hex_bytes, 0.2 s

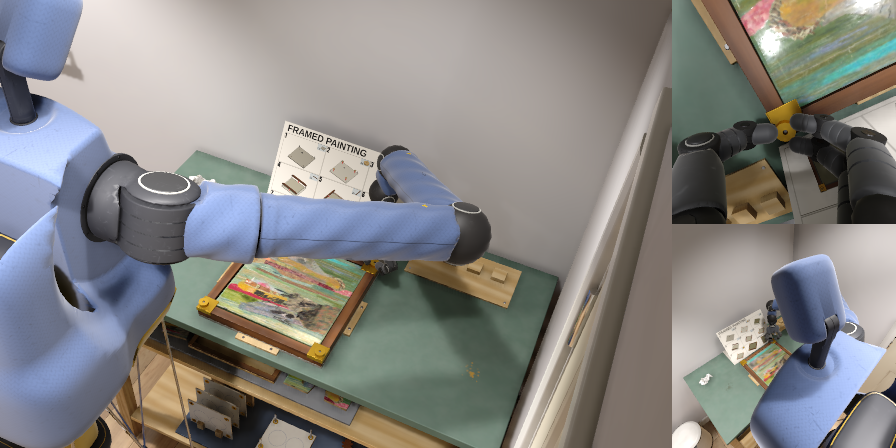R 180 1523 1411, 0 100 0, -55 0 83, 13, tips 0 -19 158, 15 16 160, -15 17 161. Base. Camera 1571, 3 70 72, 100 -5 0

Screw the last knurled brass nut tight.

8048058027FA7E3CB5FFF800800800800800800800800800800800800
